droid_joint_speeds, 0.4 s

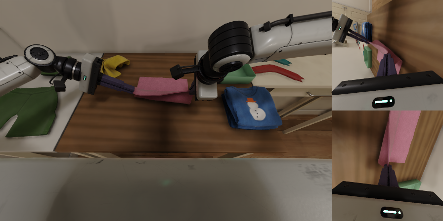R joints 106 35 -101 126 73 -81 4, 441 -106 84, 44 0 -90, 90 0 44, 3. L joints 60 65 -65 103 128 -59 37, 450 145 83, 4 -84 -55, -26 52 -81, 3. Torso joints 269. Base. Head 0 58. Camera 139 0 423, 53 0 -85, 0 -100 0

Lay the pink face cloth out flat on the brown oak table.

[-0.11, -0.01, -0.08, 0.25, -0.17, -0.04, 0.28, 0.99, -0.16, 0.13, -0.01, 0.23, -0.11, 0.08, -0.31, 1.00, 0.000, 0.000, 0.000, 0.000, 0.00, 0.00]
